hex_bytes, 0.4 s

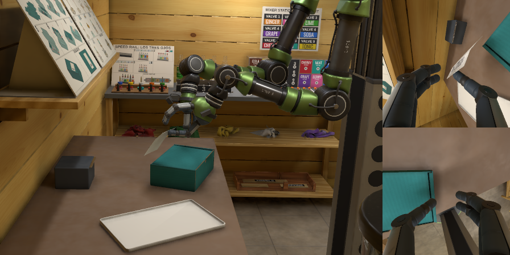R 10 488 1744, 7 97 23, 21 -24 95, 37, tips 0 -28 146, 12 26 147, -12 26 146. L -55 402 1474, -89 41 -17, 41 91 7, 24, tips 0 22 146, 12 -19 147, -12 -19 147. Base. Camera 1422, 1 27 96, 100 -3 0

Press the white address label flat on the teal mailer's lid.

93C7CF8067D36B39B7B60800800800800800800800800800A4B8A26DC80D70477CD148007FA7F2800800800800800800800800800
